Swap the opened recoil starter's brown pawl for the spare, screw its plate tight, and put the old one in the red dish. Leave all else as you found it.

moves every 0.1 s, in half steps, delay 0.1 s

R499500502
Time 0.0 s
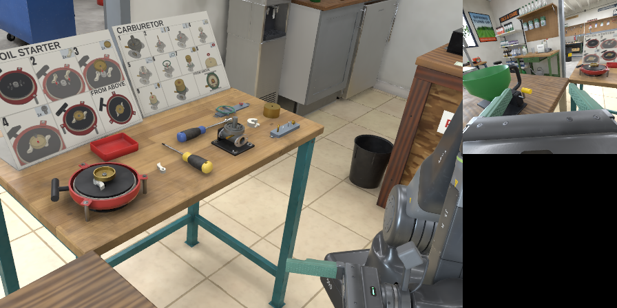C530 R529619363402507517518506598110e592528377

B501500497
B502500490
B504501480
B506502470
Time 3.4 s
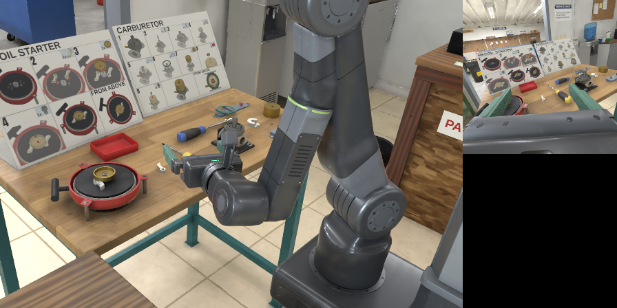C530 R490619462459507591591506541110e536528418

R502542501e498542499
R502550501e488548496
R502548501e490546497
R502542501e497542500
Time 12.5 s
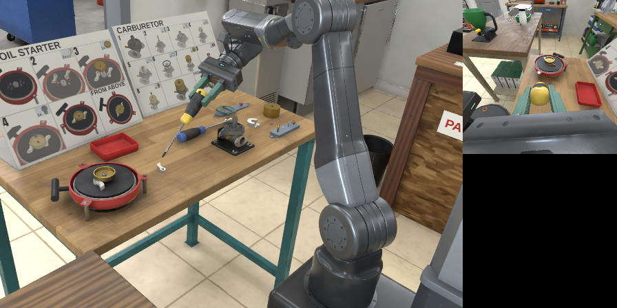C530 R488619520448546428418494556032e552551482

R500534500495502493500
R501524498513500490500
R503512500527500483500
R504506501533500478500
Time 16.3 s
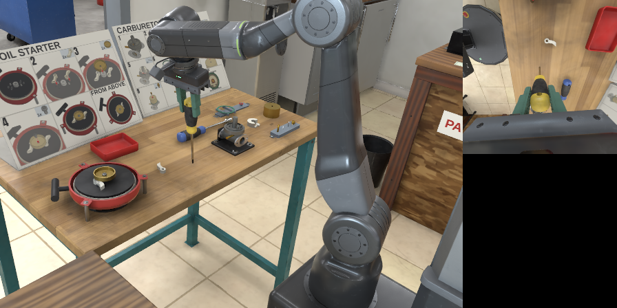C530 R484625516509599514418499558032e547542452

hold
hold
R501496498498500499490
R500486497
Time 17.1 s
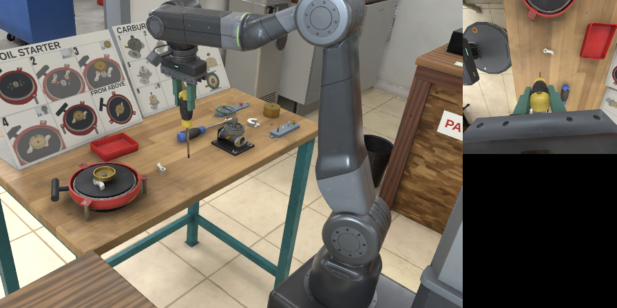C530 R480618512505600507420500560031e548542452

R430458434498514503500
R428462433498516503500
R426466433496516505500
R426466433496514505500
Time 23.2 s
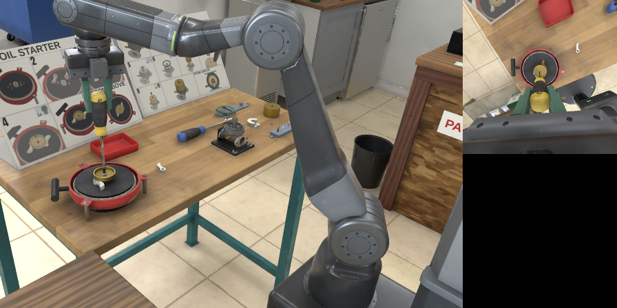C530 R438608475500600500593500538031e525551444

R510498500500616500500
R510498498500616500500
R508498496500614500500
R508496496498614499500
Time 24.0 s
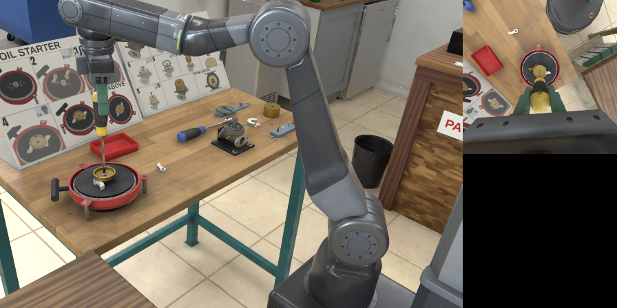C530 R440608474500600500525500403031e527549444

R501498493500616500500
R499498494500614500500
R499498494500614500500
R498498496500616500500
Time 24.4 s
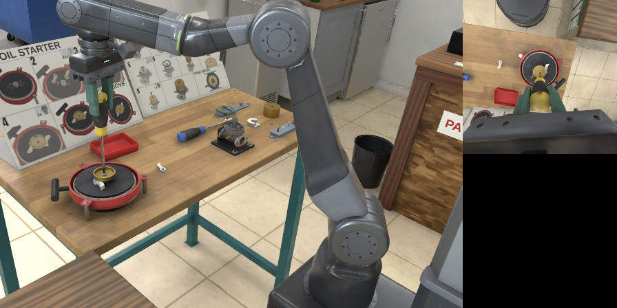C530 R439608473500600500443500418031e527549443

R497498498500616500500
R498496499499616502500
R497496500499616502500
R497496500500616500500
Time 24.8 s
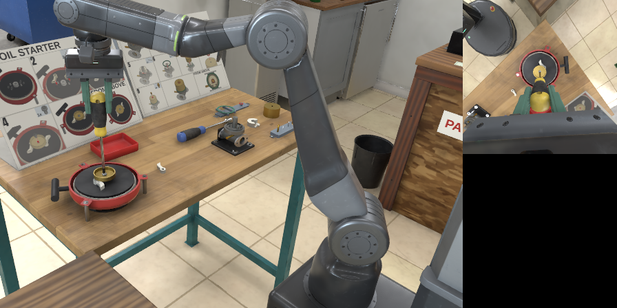C530 R438608473500600499401500489031e526550443

R496498502500616500500
R498498503502616501500
R499500504502608501500
R500506503500568500500
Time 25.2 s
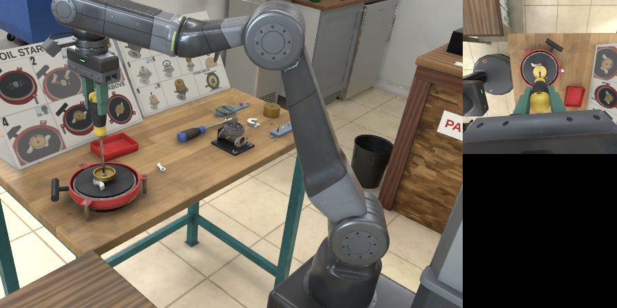C530 R437608473500600500427500568031e525551443

R503510502500516500500
R504508498500456500500
R507504495499410502500
R508504496500388500500
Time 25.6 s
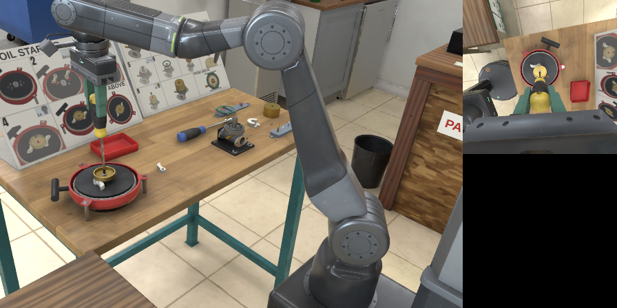C530 R437608473500600500425500566031e525551443

R508504496500382500500
R508504499500382500500
R508504499500382500500
R509504502500382500500
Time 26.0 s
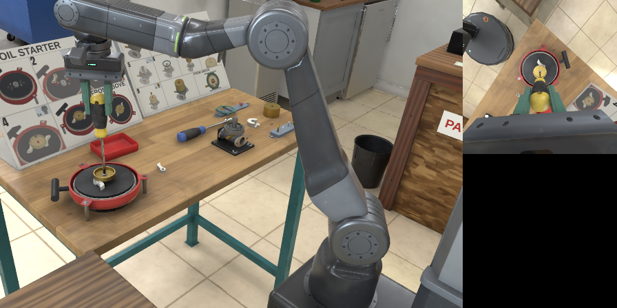C530 R438608473500600500401500487031e526550443

R507504503500382500500
R507504503500382500500
R506504505500382500500
R505504507500382500500
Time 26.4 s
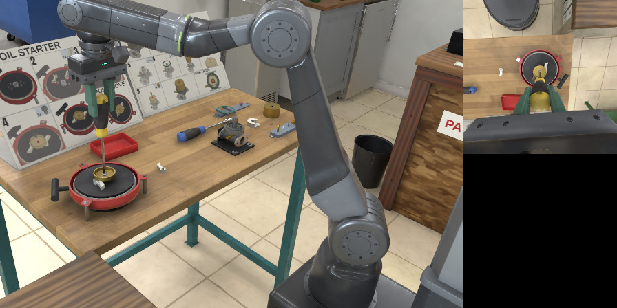C530 R440608473500600500445500416031e527549443

R503504505500382500500
R503504505500382500500
R501504506500382500500
R499504507500382500500
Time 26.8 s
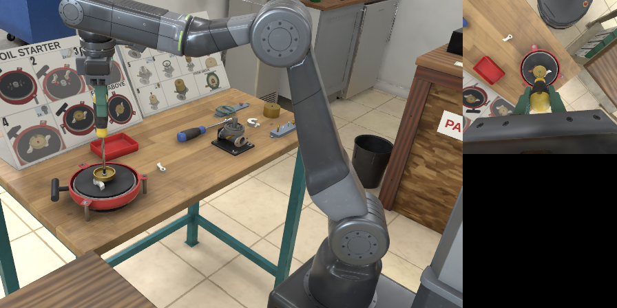C530 R440608475500600500527500404031e527549443

R498504506500382500500
R499504504500382500500
R498504503500382500500
R496504502500382500500
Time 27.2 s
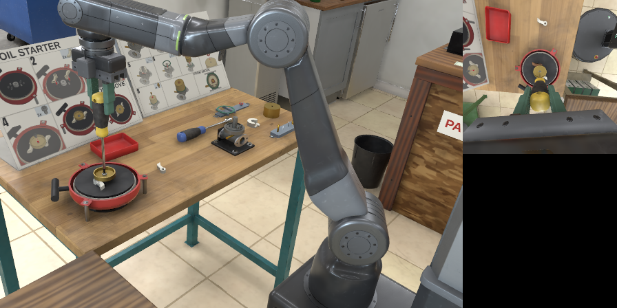C530 R439608476500600500591500458031e526550444

R496504502500382500500
R496504499500382500500
R497504498500390500500
R498504499500430500500
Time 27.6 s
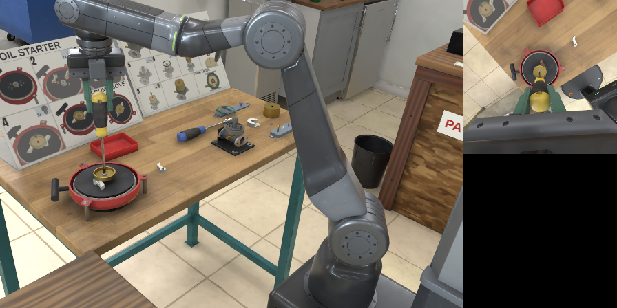C530 R437608476500600500587500549031e525551444

hold
hold
R503504500500498500500
hold
hold
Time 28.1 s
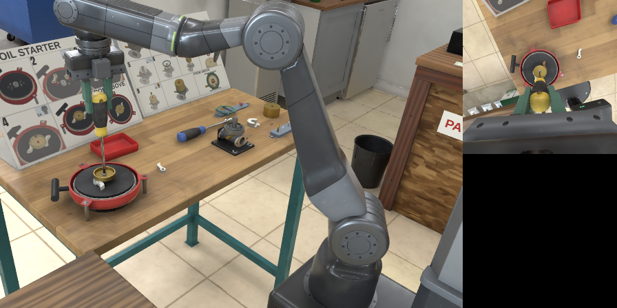C530 R437608476500600500581500558031e524551444

R503498500
R503492500500506500500
R507490501500546500500
R510492500500590500500
R512496502500612500500
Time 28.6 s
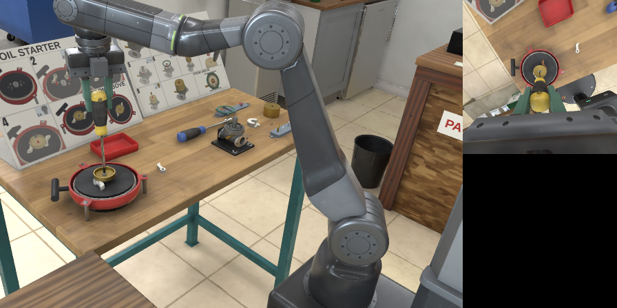C530 R438607476500600500593500538031e525551444

R510498500500616500500
R510498498500616500500
R509498495500614500500
R509498495500614500500
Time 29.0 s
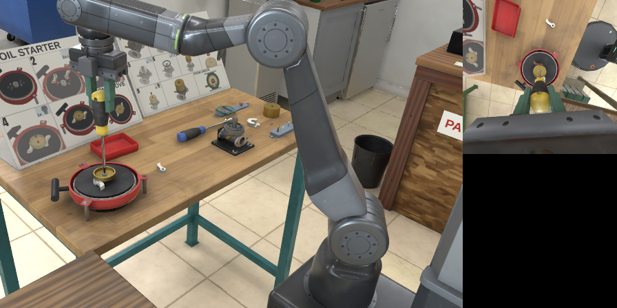C530 R439607476500600500589500455031e526550444

R507498495500616500500
R505496494500616500500
R505498494500616500500
R503498493500616500500
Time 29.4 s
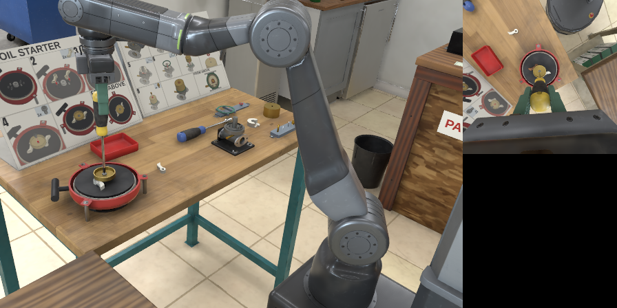C530 R440607474500600500525500403031e527549444

R501498493500616500500
R499498494500614500500
R499498494500614500500
R498498496499616502500
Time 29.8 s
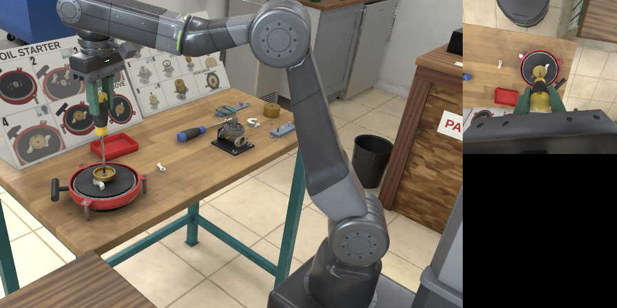C530 R439607473500600500443500418031e527549443

R497496498499616502500
R497496498500616500500
R496498499500616500500
R497498500500616500500
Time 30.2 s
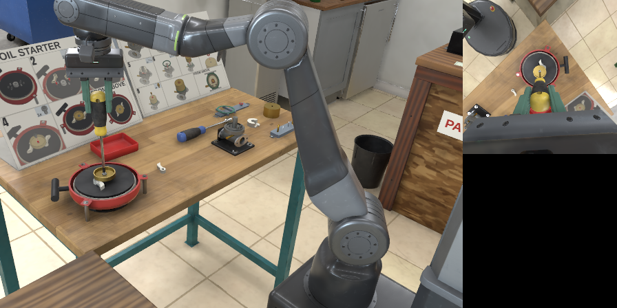C530 R438607472500600500401500489031e526550443

R498498503500616500500
R496498505500616500500
R498498506502608501500
R502504504502568501500
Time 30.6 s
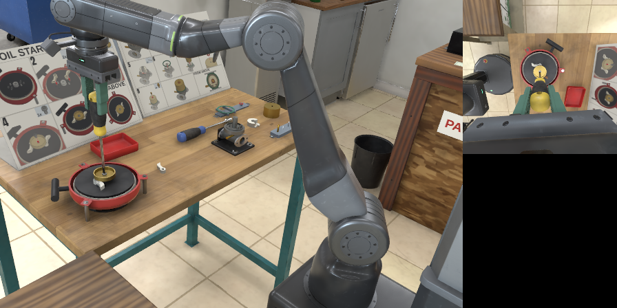C530 R437607473500600500427500568031e524551443

R504510501500516500500
R504508498500456500500
R505504497500410500500
R507504495500388500500
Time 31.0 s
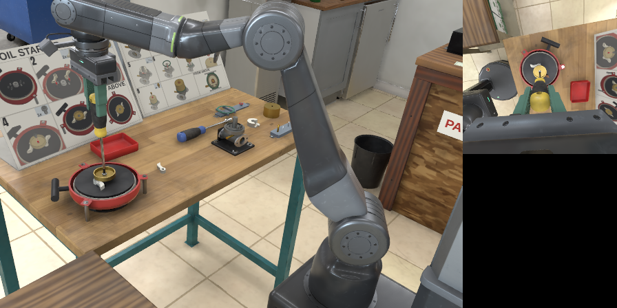C530 R437608473500600500425500566031e524551443

R508504496500382500500
R510504498500382500500
R510504500500382500500
R509504502500382500500
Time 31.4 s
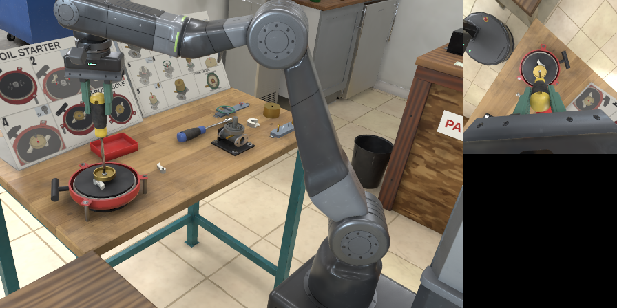C530 R438608472500600500401500487031e526550443

R509504502500382500500
R507504503500382500500
R506504505500382500500
R505504507500382500500
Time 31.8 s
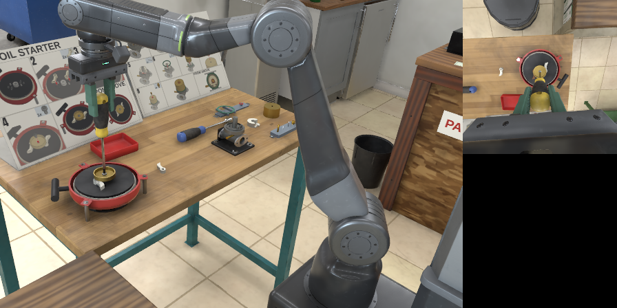C530 R440608473500600500445500416031e527549443

R505504507500382500500
R502504507500382500500
R502504507500384500500
R499504507500384500500
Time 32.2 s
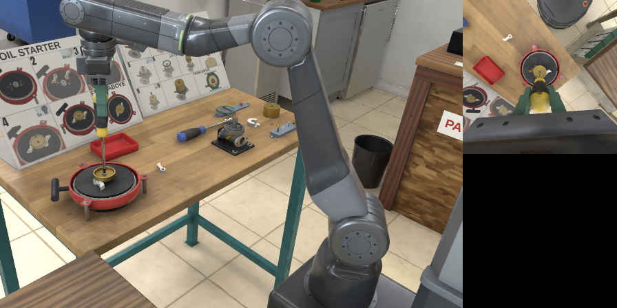C530 R440608475500600500527500404031e528549443

R498504506500382500500
R496504505500382500500
R498504503500382500500
R496504502502382501500
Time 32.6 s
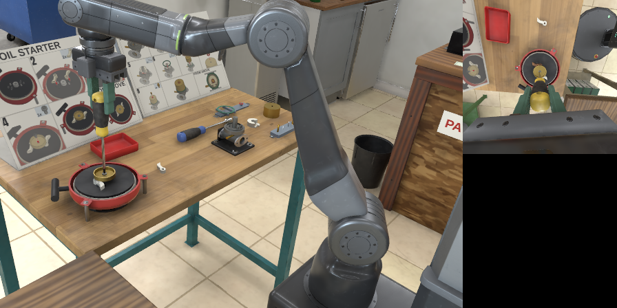C530 R439608476500600500590500457031e526550444

R496504502502382501500
R496504499500382500500
R496504499500390500500
R498504499500430500500
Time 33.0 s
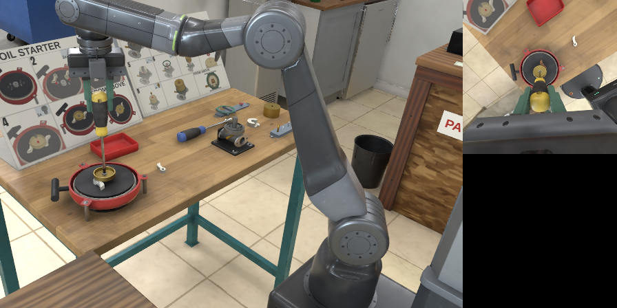C530 R438608476500600500592500540031e525551444

R501504498500472500500
hold
hold
R503496500
R503492500500506500500
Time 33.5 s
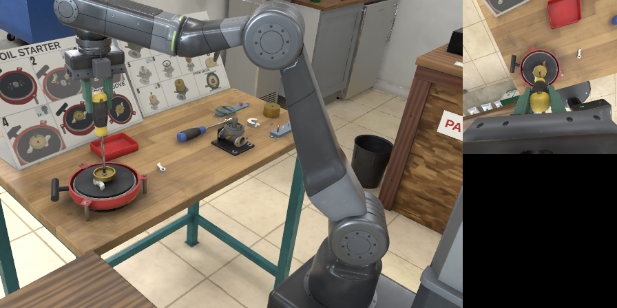C530 R437608476500600500581500558031e524551444

R504490501500546500500
R509492502500590500500
R510496500500612500500
R511498499500616500500
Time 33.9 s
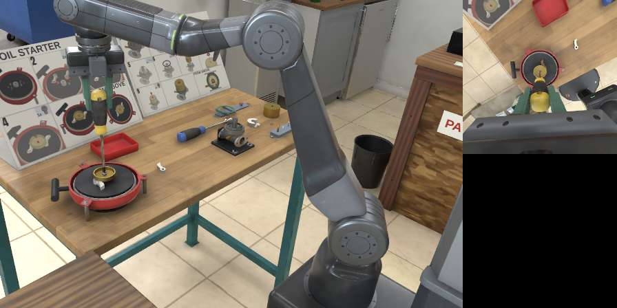C530 R438607476500600500596500528031e525551444

R510498498500616500500
R508496496500614500500
R509498495500614500500
R508498493500616500500
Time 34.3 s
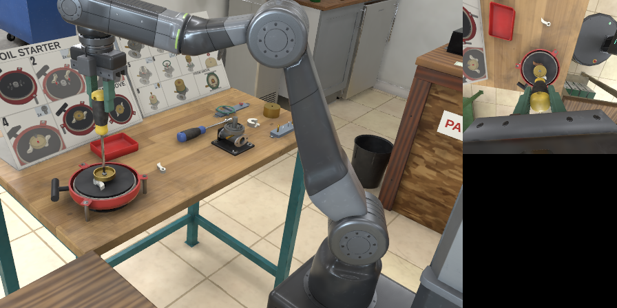C530 R439607476500600500584500446031e526550444

R505498494500616500500
R502498494500616500500
R502498494500616500500
R502498494500616500500
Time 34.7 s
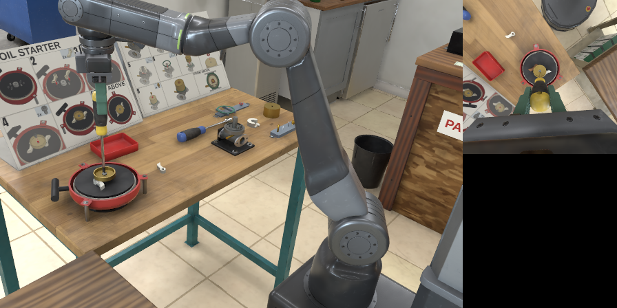C530 R440607474500600500514500401031e527549443

R501498493500616500500
R499498494499616502500
R498496496499614502500
R497496498500614500500
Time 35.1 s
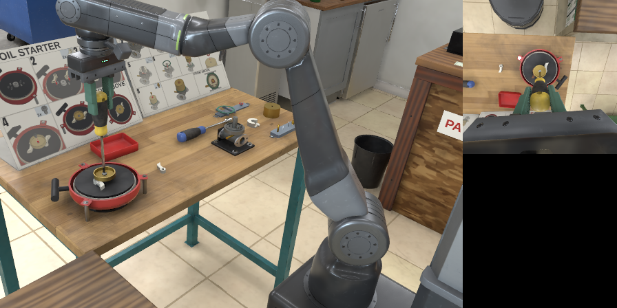C530 R439607473500600500434500425031e527549443

R497498498500616500500
R497498500500616500500
R497498500499616502500
R498498503499616502500
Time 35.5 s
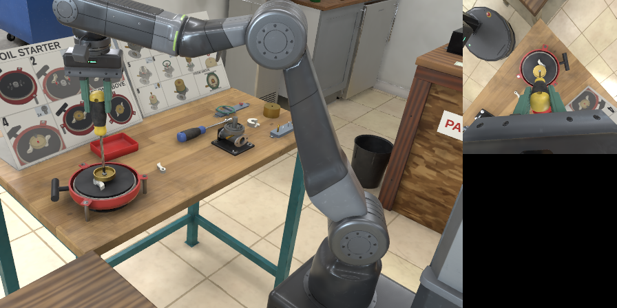C530 R438607473500600500400500500031e525550443

R499498504500616500500
R499498504500608500500
R500504503502568501500
R502510501502518501500
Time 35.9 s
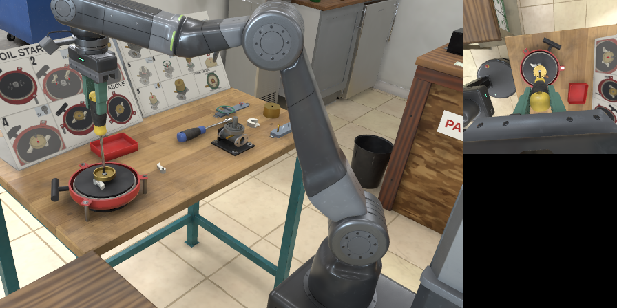C530 R437607473500600500433500574031e524551443

R504508498500456500500
R505504497500408500500
R507504495500388500500
R508504496500384500500
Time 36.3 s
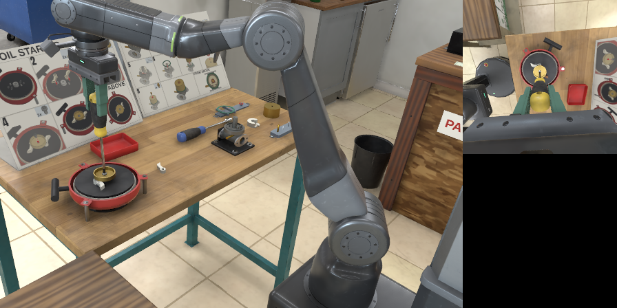C530 R437608473500600500418500557031e525551443

R508504499500382500500
R508504499500382500500
R509504502500382500500
R509504502500382500500
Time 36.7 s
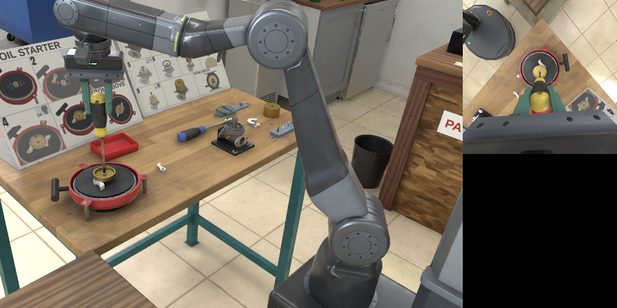C530 R438608473500600500403500476031e526550443

R507504503500382500500
R507504503500382500500
R506504505500382500500
R505504507500382500500
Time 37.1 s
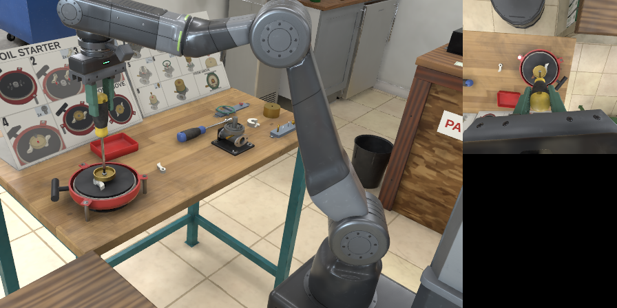C530 R440608473500600500454500411031e527549443

R502504507500382500500
R502504507500382500500
R501504506500382500500
R499504507500382500500
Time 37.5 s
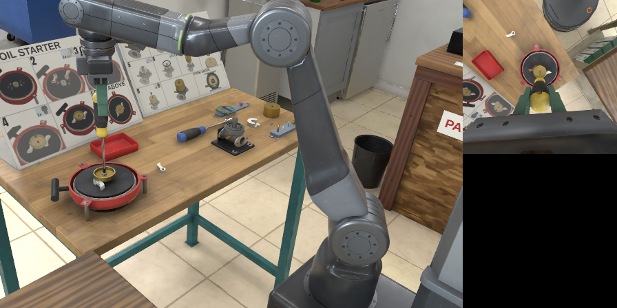C530 R440608475500600500537500407031e527549444

R498504506500382500500
R496504505500382500500
R496504502500382500500
R496504502500382500500
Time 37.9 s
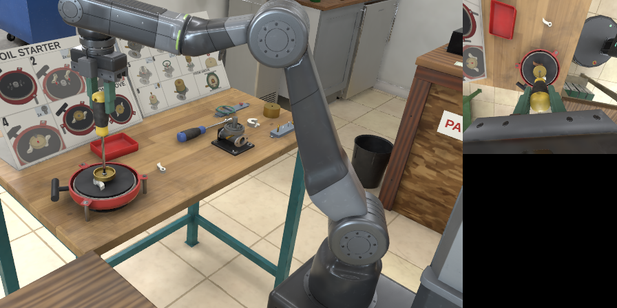C530 R439608476500600500595500468031e526550444

R496504499502382501500
R497504498502390501500
R498504499500430500500
hold
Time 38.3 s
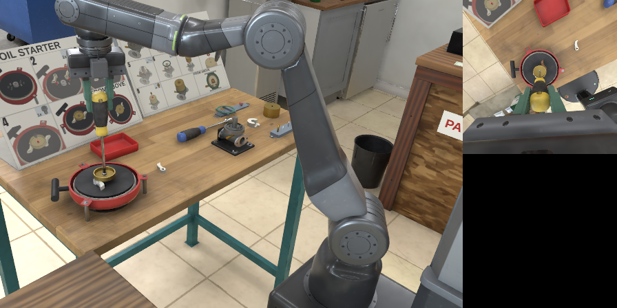C530 R438608476500600500587500549031e525551444

R502504501500494500500
hold
hold
R503496500
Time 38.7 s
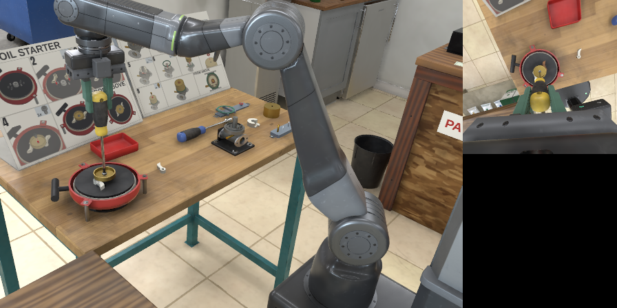C530 R437608476500600500581500558031e524551444

R503490500500508500500
R506490499500548500500
R510494500502590501500
R512496502500610500500
R511496499500614500500
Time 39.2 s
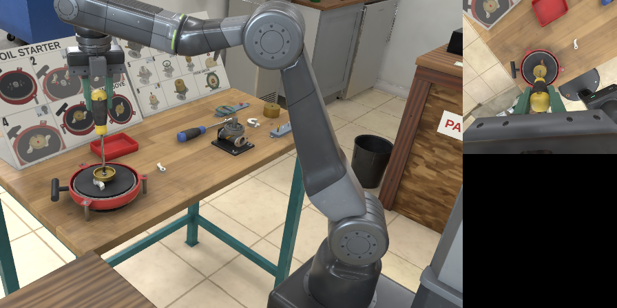C530 R438607476500600500596500528031e525550444

R510498498500616500500
R508498496500616500500
R507498495500616500500
R508498493500616500500
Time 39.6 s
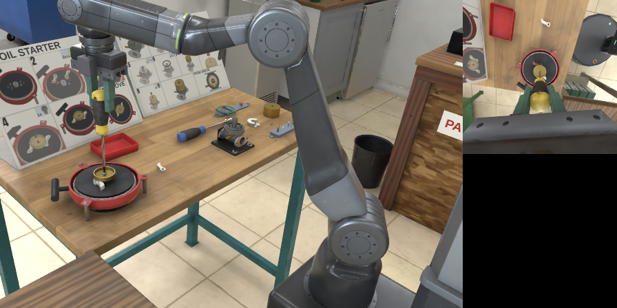C530 R439607476500600500578500437031e527550444

R506498492500614500500
R505496494500614500500
R502498494500616500500
R501498493499616502500
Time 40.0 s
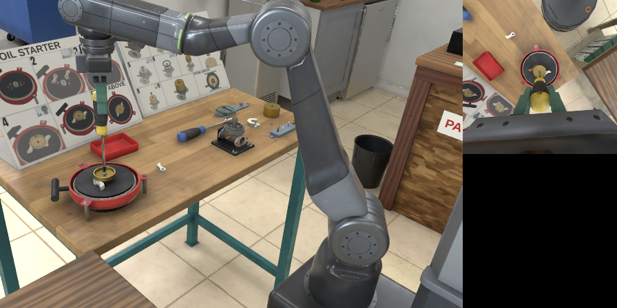C530 R440607474500600500515500401031e527549443

R499498494499616502500
R499498494500616500500
R498498496500616500500
R497498498500616500500
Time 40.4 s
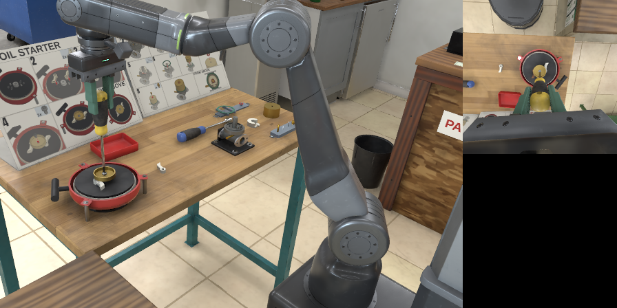C530 R439607473500600500434500424031e527549443

R496496499499616502500
R496498499499614502500
R497498500500614500500
R498498503500616500500
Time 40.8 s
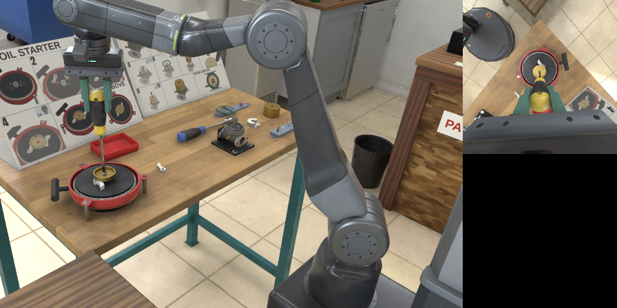C530 R438607473500600500400500500031e526550443

R496496505500616500500
R499498504500608500500
R502506504502568501500
R504510501502518501500
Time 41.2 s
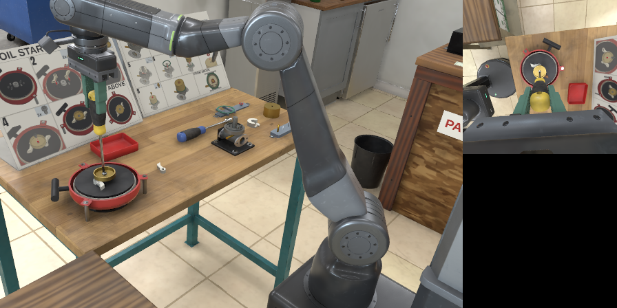C530 R436607473500600499433501574031e524551443

R504506498500456500500
R504504495500410500500
R507504495500388500500
R508504496499382502500
